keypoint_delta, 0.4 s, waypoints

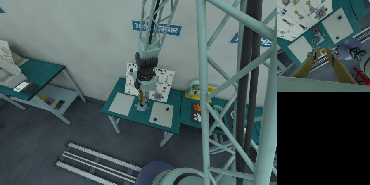R 30 645 432, -1 100 1, 54 1 -84, 33. Camera 864, 0 79 61, 100 0 0

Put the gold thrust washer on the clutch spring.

R497498553506501494503499503
